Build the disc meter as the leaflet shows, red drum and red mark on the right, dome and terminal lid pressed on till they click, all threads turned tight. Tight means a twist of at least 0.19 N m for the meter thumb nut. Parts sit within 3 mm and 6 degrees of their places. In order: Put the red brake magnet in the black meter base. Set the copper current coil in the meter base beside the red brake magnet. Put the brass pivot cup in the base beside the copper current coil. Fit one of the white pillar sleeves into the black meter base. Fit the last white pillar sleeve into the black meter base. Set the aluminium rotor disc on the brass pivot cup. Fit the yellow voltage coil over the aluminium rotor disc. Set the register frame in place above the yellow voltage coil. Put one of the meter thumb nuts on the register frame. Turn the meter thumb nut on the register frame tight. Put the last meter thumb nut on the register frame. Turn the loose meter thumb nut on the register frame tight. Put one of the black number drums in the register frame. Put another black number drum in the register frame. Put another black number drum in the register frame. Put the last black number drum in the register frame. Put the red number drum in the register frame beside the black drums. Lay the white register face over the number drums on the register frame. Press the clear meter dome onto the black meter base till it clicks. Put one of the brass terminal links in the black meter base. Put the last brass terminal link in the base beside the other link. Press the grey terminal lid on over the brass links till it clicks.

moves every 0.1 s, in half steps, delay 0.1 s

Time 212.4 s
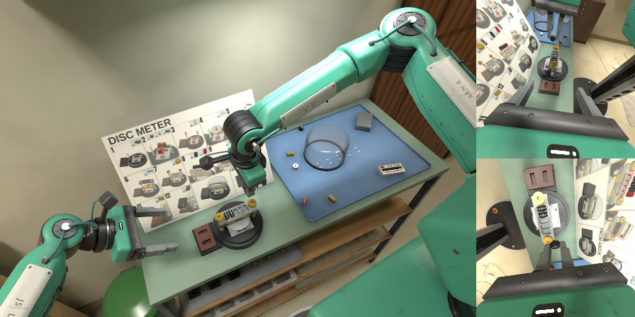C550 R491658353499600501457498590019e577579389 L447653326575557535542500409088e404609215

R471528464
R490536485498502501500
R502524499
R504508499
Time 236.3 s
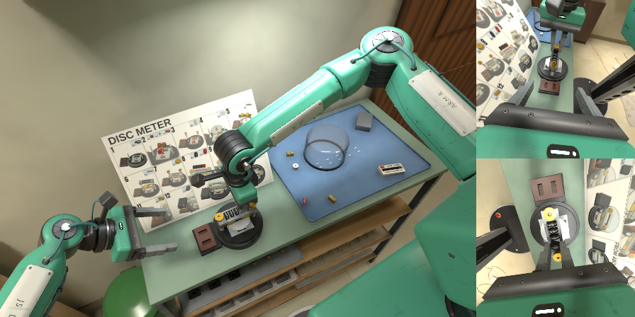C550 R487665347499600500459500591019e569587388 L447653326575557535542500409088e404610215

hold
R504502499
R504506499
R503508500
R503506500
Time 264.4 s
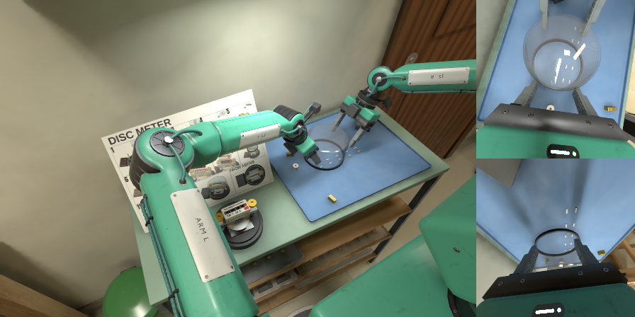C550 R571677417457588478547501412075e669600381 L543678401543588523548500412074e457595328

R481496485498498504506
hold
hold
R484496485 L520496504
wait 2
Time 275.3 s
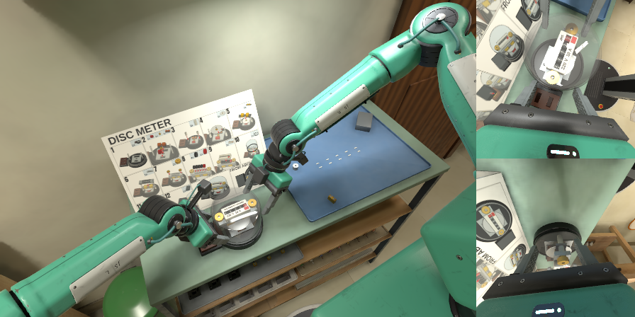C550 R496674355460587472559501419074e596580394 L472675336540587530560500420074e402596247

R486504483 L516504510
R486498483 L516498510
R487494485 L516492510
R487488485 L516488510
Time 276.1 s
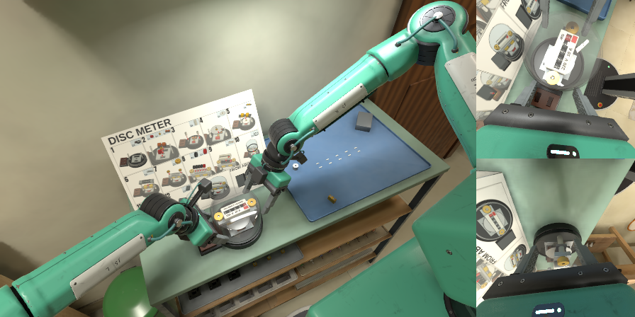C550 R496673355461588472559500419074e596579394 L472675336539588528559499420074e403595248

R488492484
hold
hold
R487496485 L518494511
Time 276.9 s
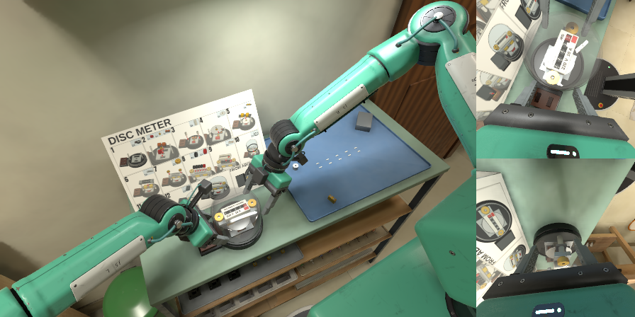C550 R496674355460588472559501419074e596579394 L472675336539587529559500419073e402596247

R513488502 L493488492
R517484507 L490484488
R516480510 L485480486
R511468506 L477478486
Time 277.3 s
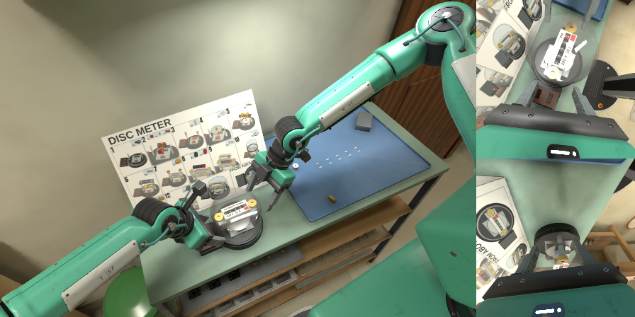C550 R499671356459586471559501419071e600580395 L470673334541586530559500419071e402597243

R508458501500498500500 L467476484e501498462
R516458500502490496500 L446466475e503502442
R526466499503480495460 L429454467e505510424
R531482499506476495460 L419452462e508516421
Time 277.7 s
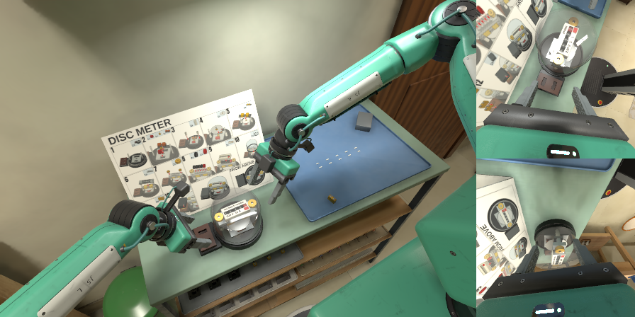C550 R501663357462587470563501423071e605578394 L460666330541586530560500420071e402597232

R534498500506474495460 L415454460
R535504501506472495481 L412460460
R537508503505472493500 L409468460
R537508503508474493500 L408478458
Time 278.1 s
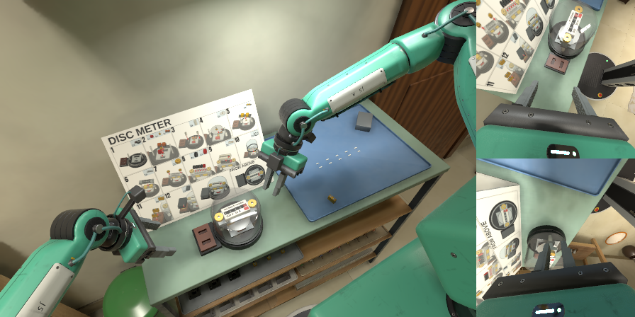C550 R508663357472590467577501437022e608579395 L441658322541586531560501420071e405602215

R537510503508474493500 L407486457
R535510501507472496500 L407490457
R537510503507472496500 L411490458497500500500
R535508504507474496500 L430492468
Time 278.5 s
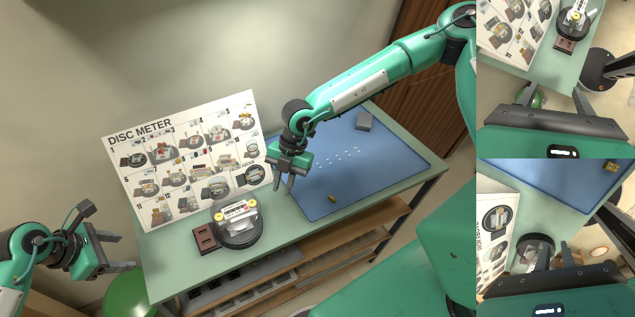C550 R515665358482593468589501454022e610581395 L420655312541586531560500420071e408607204

R535508504509474495500 L455494478500500500500
R537508503509472495500 L478496487
R537508503509472498500 L493498495
R535508504509474498500
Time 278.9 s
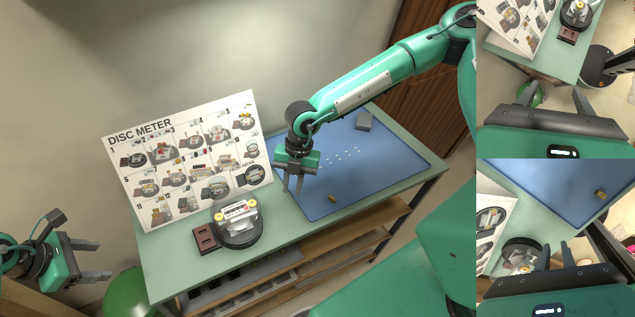C550 R523667359491595471596500472022e612581395 L411654308541586530560500420071e409609201

R534510505509474498500
R534508505510472499500e506494498
R535508504510472499500e509494498
R535508504508474501500e509496498
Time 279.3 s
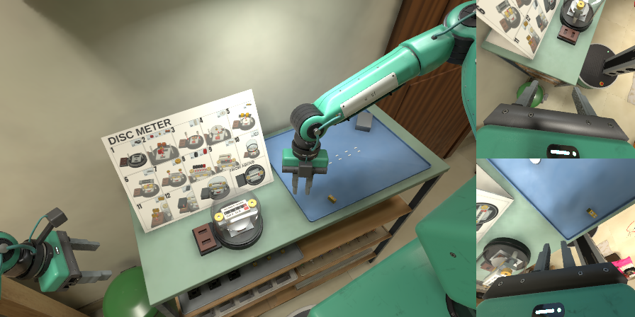C550 R529670360498597477600501492022e614580395 L411654309541586530560500420071e409609201

R534508502508474501500e510498499
R532508504508474501500
R532508504508472501500
R534508505508472501500
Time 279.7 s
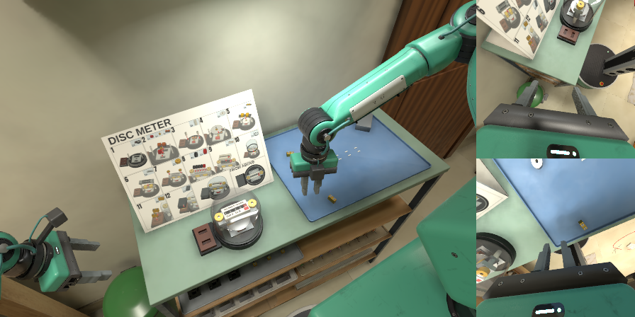C550 R536672361501598483599501512022e617579395 L411654309541586530560500420071e409608201

R534508505510474502500
R532508504510474502500
R532508504508472503500
R532508504508472503500
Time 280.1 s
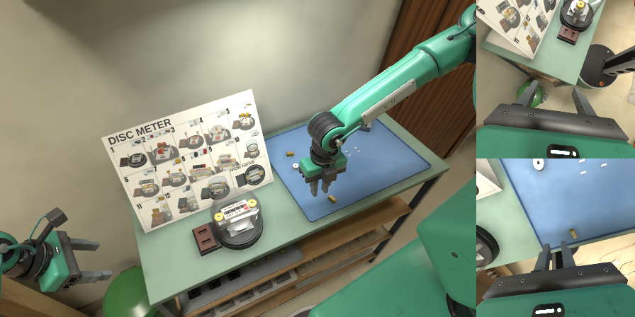C550 R543674362503599490595500532022e621580395 L411654309541586530560500420071e409608201

R532508504508474503500
R532508504508474503500
R531508505510474505500e524498495
R530508503507474505500
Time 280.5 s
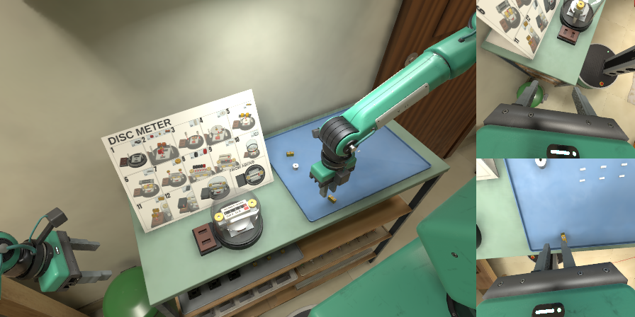C550 R549676363502600497586500550022e626580394 L411654309541586530560500420071e409608201

R525506502507478505500
R517504501504486502500
hold
R500500500500500500500
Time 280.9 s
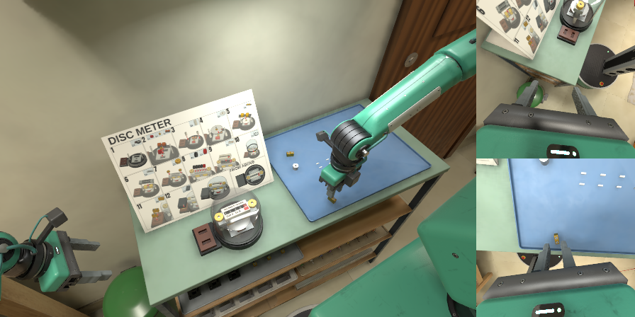C550 R553677364500600501579500561022e631581393 L412654309541586530560500420071e409608201

hold
R503498500
R504498499
L506498500
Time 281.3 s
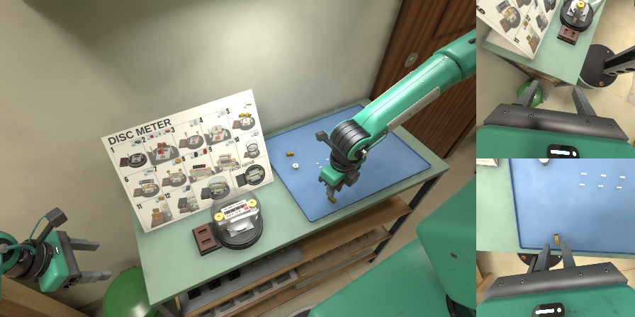C550 R553677364500600501579500561022e631581393 L411654309541586530560500420071e409608201

L508498501
hold
L504496499
hold
hold
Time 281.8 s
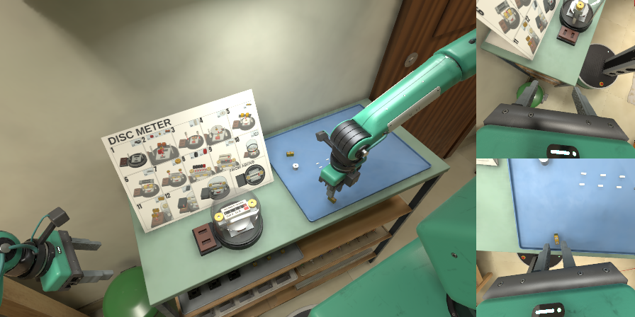C550 R553677364500600501579500561022e631581393 L412654309541586530560500420071e409608201

R502506499
R502512499e501520507
R504514499e508532509
R504514499e507530508
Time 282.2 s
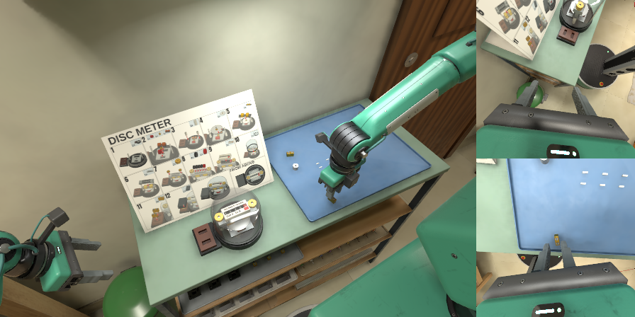C550 R553679364500600501579500561022e631582394 L412654309541586530560500420071e409608201

R504516499
R502520499
R502522499
R503520500
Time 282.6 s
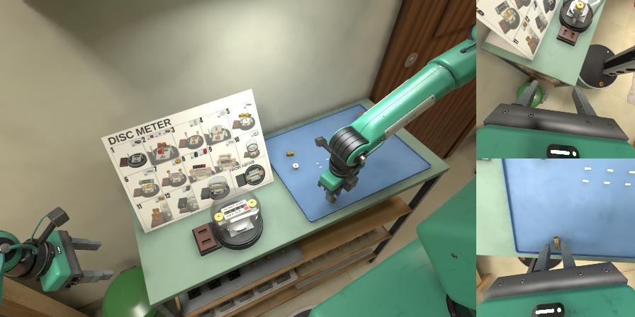C550 R553683364500600501579500561022e631587395 L412654309541586530560500420071e409609201

R503514500
R502508499
hold
hold
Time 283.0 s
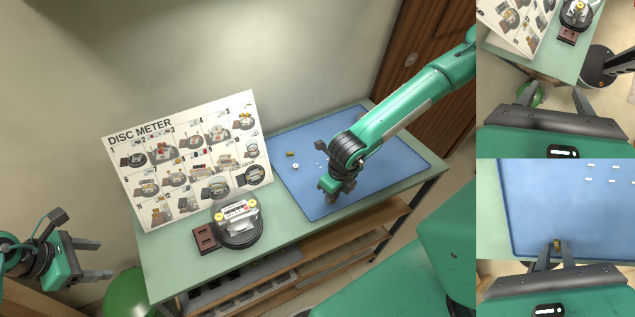C550 R553686364500600501579500561022e630589396 L412654309541586530560500420071e409609201

R503498500500500500478
hold
hold
hold
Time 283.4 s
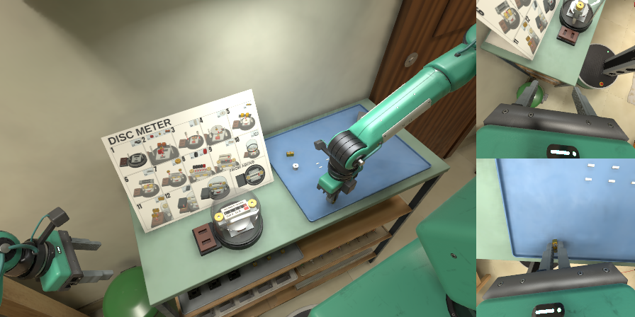C550 R553686364500600501579500561009e630589396 L412654309541586530560500420071e409609201

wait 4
R506500500
R508500501
hold
hold
hold
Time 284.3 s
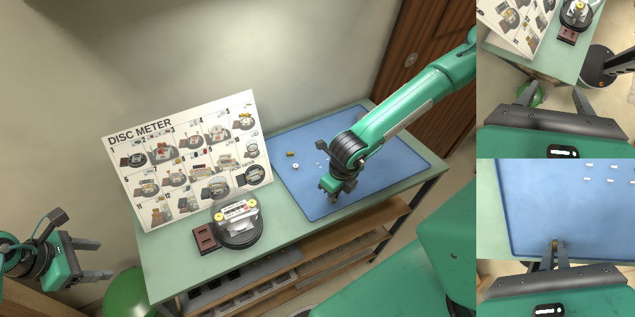C550 R554686364500600501579500561009e631590396 L412654309541586530560500420071e409609201

R502480499
R499458498
R485432495501494502500
R465418490500486500500e477450491
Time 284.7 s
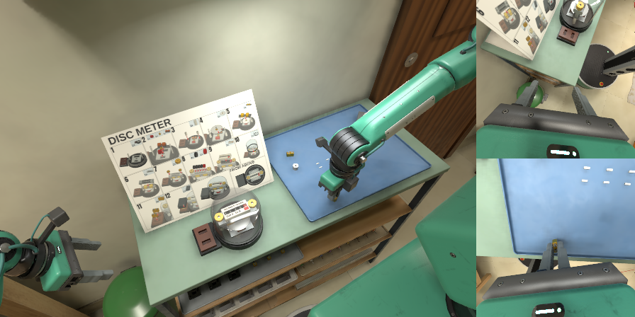C550 R554682364500600501579500561009e632587395 L412654309541586530560500420071e409609201

R439428484500474500500e442454497
R418448479498466501500e416466501
R411462477500464500500
R412466475500464500500
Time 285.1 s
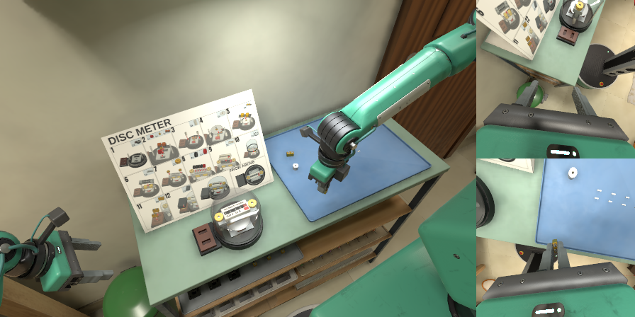C550 R541667361499600501567500574009e622578394 L412654309541586530560500420071e409608201

R412468475498464501500
R412468475498464501500
R412470475500462500500
R411470477501462502500e412494484
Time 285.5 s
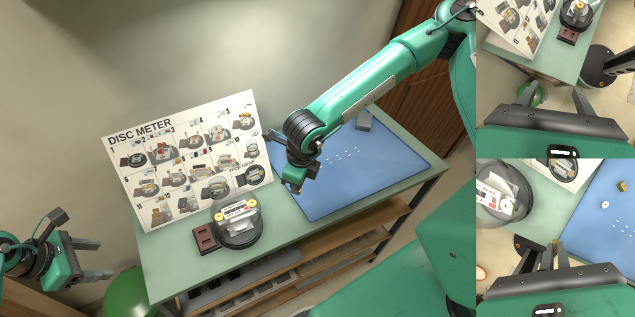C550 R522660356500600500545500589009e602576393 L412654309541586530560500420071e409608201

R411468477500464503500e416494480
R412468475500464503500
R412468475498464501500
R412470475500464500500
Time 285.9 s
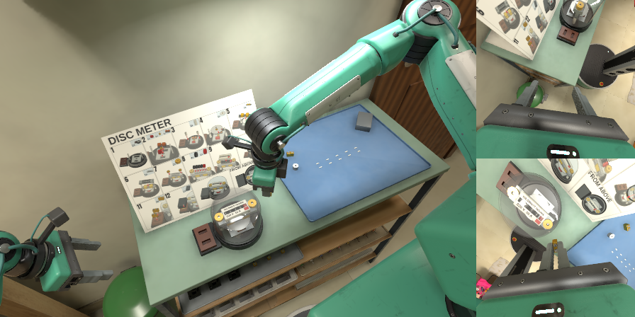C550 R502654350499600500519500598009e584575389 L412654309541586530560500420071e409608201

R412474475501462502500
R411480474501462502500
R412492475498464501500
R414506477498464501500
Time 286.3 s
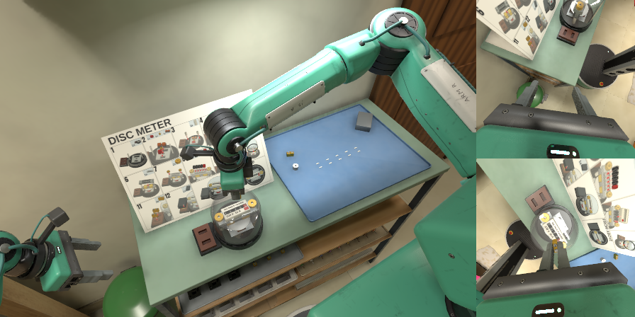C550 R483649345500600500491500600009e567577383 L412654309541586530560500420071e409608201

R426524479500470503500
R440538483501476502500
R457548487501480502500
R468554491501486502500
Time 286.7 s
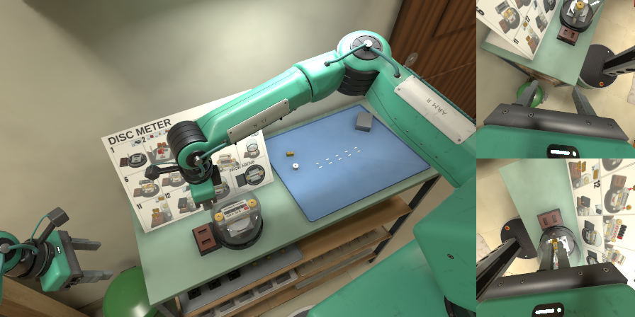C550 R466653341500600500469500595009e552584376 L412654309541586530560500420071e409608201

R479560494501490502500e473534487
R488564495500494503500e479534491
R493564495500496503500
R499564498500498500500
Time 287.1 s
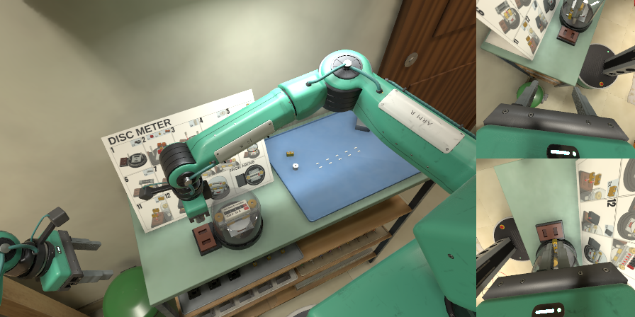C550 R460666339499600500461500592009e546591374 L412654309541586530560500420071e409608201

R500556500
R502544499
R503524497
hold
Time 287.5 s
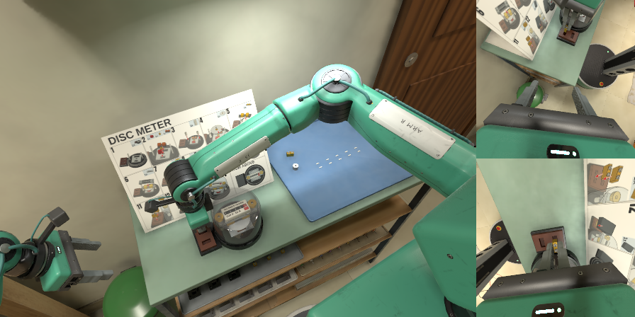C550 R459678339499600500460500592009e543598373 L412654309541586530560500420071e409609201

hold
R503496500
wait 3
R503496500
hold
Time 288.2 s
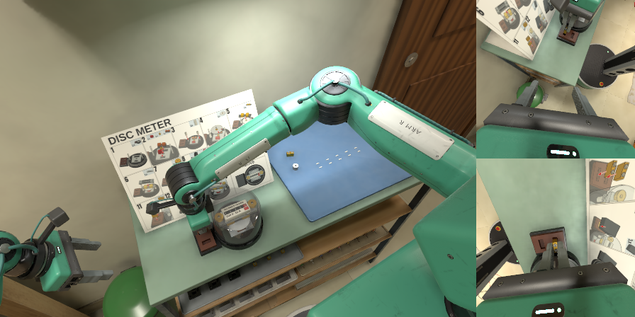C550 R459680339499600500460500592009e543599373 L412654309541586530560500420071e409609201

hold
hold
R502502499
R502506499
R502506499
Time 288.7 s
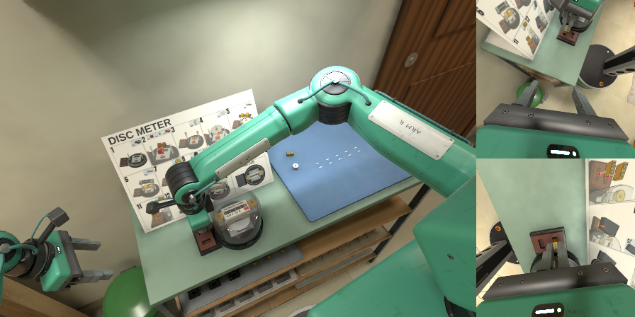C550 R459680339499600500460500592009e543599373 L412654309541586530560500420071e409609201

R502504499
R502506499
R504508499
R504508499
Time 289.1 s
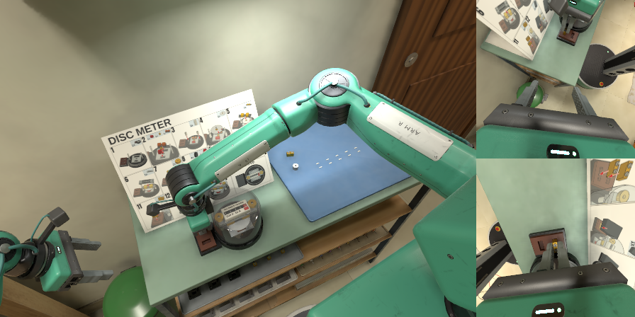C550 R459681339499600500460500592009e543600373 L412654309541586530560500420071e409609201

R503508500
hold
hold
hold
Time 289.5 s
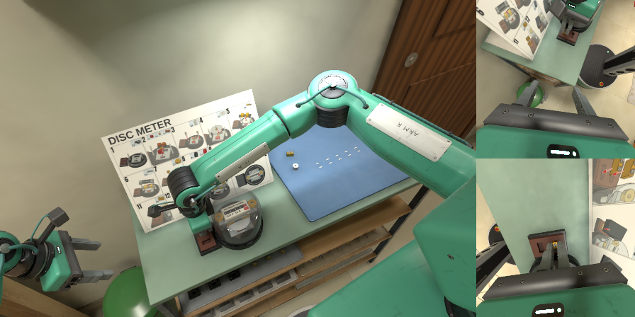C550 R459683339499600500460500592009e543601373 L412654309541586530560500420071e409609201

hold
R503500500500500500510
R503500500500500500506
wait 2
R503494497
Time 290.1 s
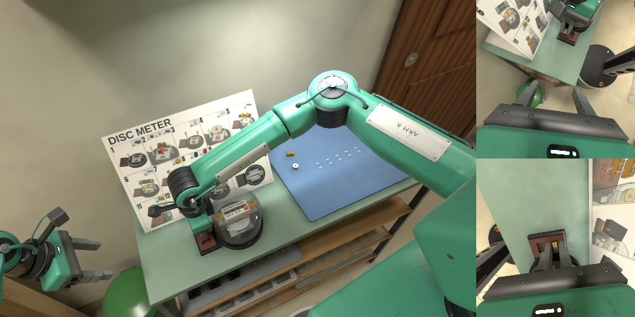C550 R459683339499600500460500592015e543601373 L412654309541586530560500420071e409609201

R503476497
R502454499
R503426500
R504404502
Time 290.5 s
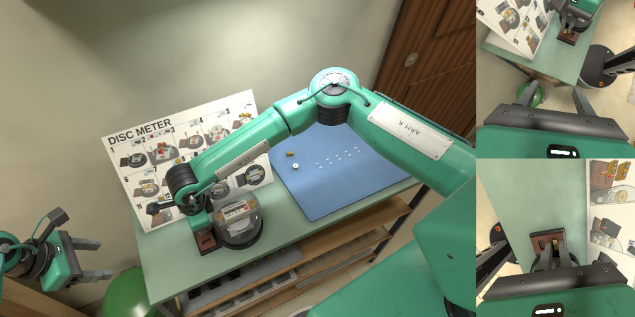C550 R459679339499600500460500592015e543599373 L412654309541586530560500420071e409609201

R516400510500494500500
R534414524500486500521
R559450544500476500500
R577484558500468500500
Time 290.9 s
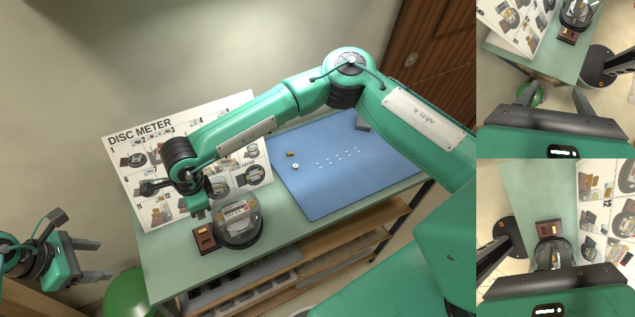C550 R462659341499600500455499589023e549588376 L412654309541586530560500420071e409609201

R586502566500464500500
R589504566499464498500e586502550
R588504564499464498500e585502543
R586502563502462499500
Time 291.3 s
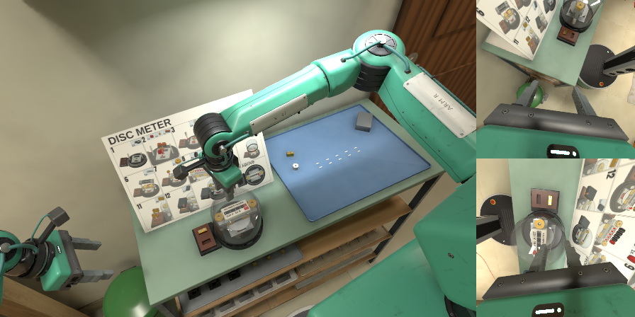C550 R479658355499600500434499575036e567587387 L412654309541586530560500420071e409608201

R586502563502462499500
R588502564499464498500
R588504564499464498500
R586504566500464500500
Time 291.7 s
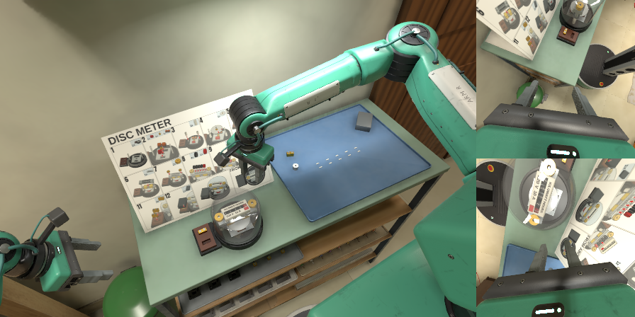C550 R497659369499600500416499554036e587589395 L412654309541586530560500420071e409609201

R586504566500464500500e593510515
R585502564502464499500e587506509
R580504568502462499500e583508504
R571506573500464500500
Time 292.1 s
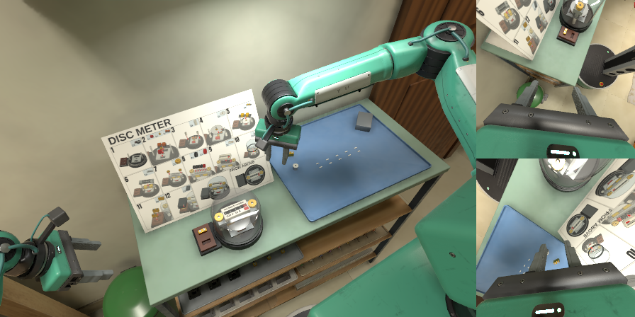C550 R516660383499600500405499530036e608591398 L412654309541586530560500420071e409608201

R552510582500464500500
R535520589500464500500
R518544582500470500500
R511564565502478499500
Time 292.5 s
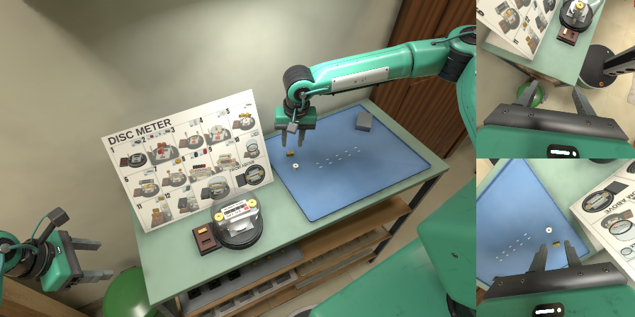C550 R527663401499600500400499503036e621595398 L412654309541586530560500420071e409609201

R505564536502486499500
R502550511
R503526500
R503508497
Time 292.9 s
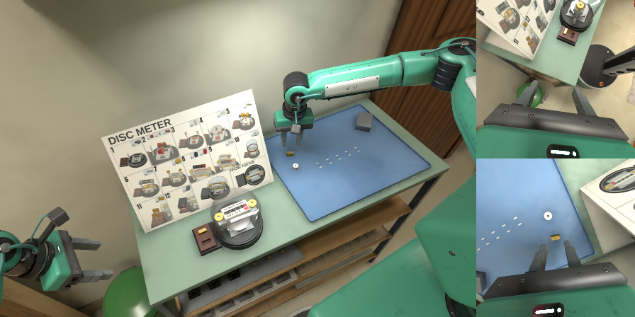C550 R528675410499600500400499491036e620602399 L412654309541586530560500420071e409609201

hold
hold
R503504500 L503498500
R503510500
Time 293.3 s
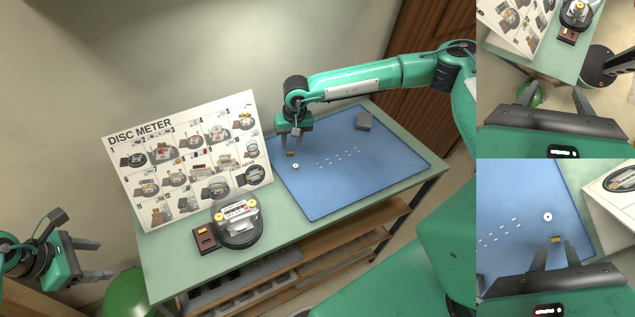C550 R528677410499600500400499492036e620603399 L412654309541586530560500420071e409609201

R503514500
R503514500
R504518499e493504501
R503520497
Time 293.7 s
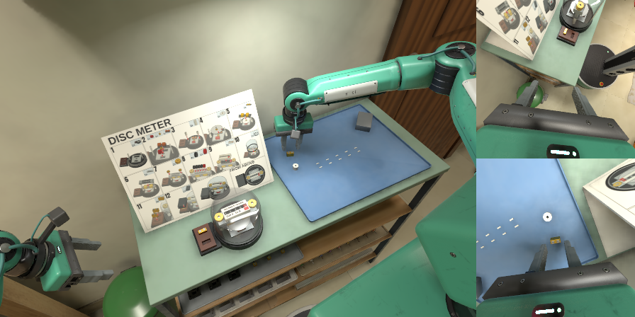C550 R528680410499600501400499492036e620604400 L412654309541586530560500420071e409609201

R502520499
R502520499
R503514500
R503506500
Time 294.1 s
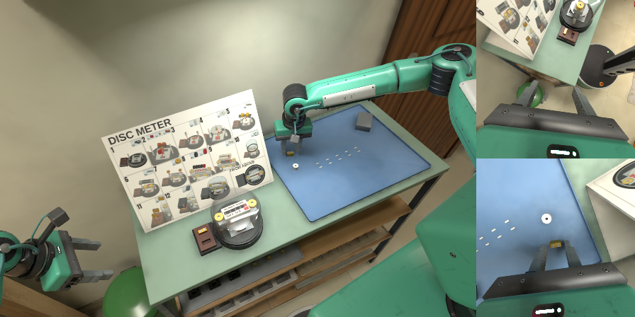C550 R528684410499600500400499492036e619606400 L412654309541586530560500420071e409609201

hold
R503500497
R503500497500500500464
hold
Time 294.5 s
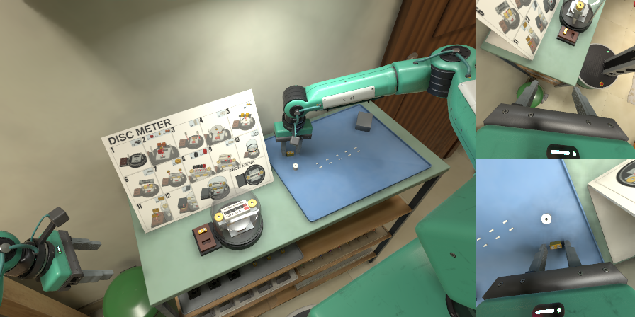C550 R528685410499600501400499492036e619606400 L412654309541586530560500420071e409609201

R502498499
hold
hold
hold
R503478500
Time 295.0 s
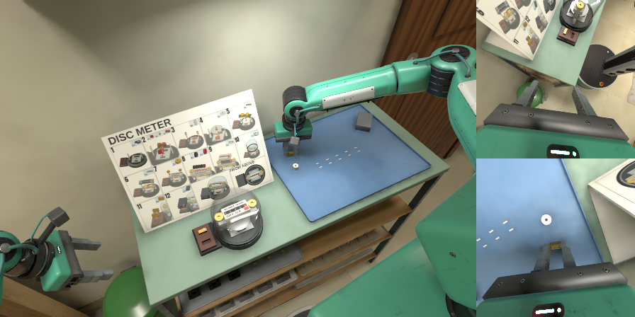C550 R528685410499600500400499492023e619606400 L412654309541586530560500420071e409609201

R502454499
R496424493
R487406482500498500500
R473406465500496500500e476456497
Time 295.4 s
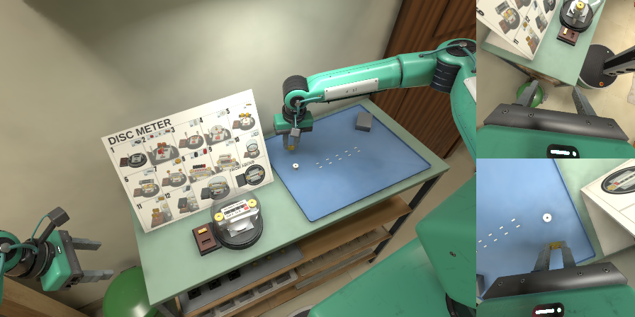C550 R527674409499600501400499492023e620603399 L412654309541586530560500420071e409609201

R460418448500494500500e462456496
R448440434500492500500e446466496
R439458423500490500500e434478497
R435476419498490501500e427482495
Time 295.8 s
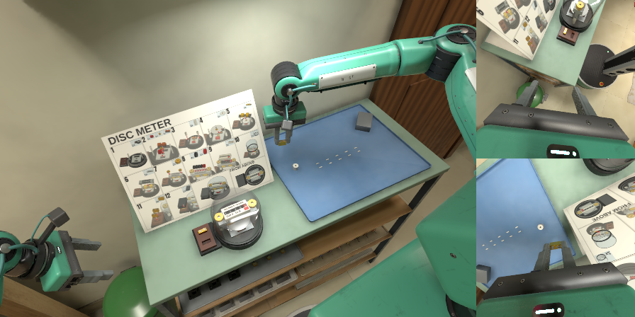C550 R517658397499600501401499487023e613593399 L412654309541586530560500420071e409609201

R432484416498490501500e418486491
R432488416500490500500
R431486414500490500500
R431488414498490501500
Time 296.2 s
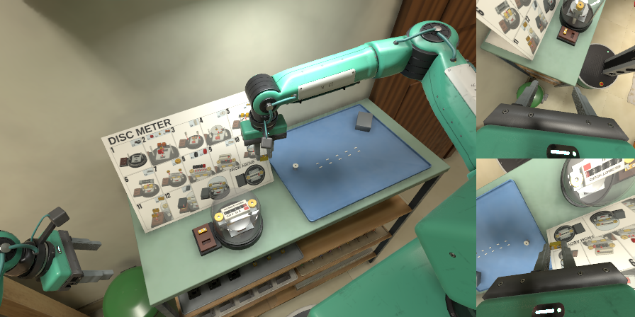C550 R502655379500600500402500479023e596590397 L412654309541586530560500420071e409609201

R432488416498488501500
R433488417500488500500
R434488415501490502500
R431486414500490503500e412490460
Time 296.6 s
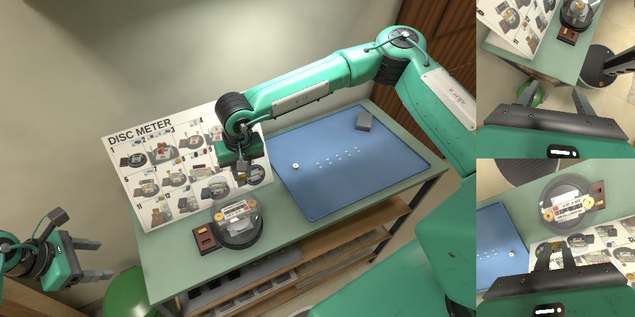C550 R487653361500600500404500471023e578589392 L412654309541586530560500420071e409608201

R431486414498490501500
R432488416500490500500
R433492417501490502500
R441500426500490503500
